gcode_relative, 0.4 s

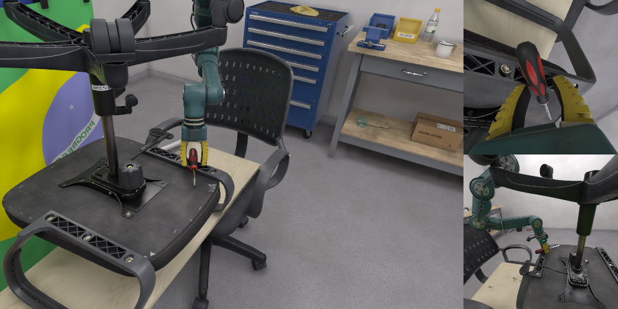R 43 -166 772, 14 -19 -97, 82 57 0, 43. Base. Camera 529 -955 1425, -34 76 -55, 89 45 7

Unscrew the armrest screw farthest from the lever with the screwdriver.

G91 G1 X0.9 Y-1.5 Z2.2 A-13.3 B-9.0 C1.1 S42.5
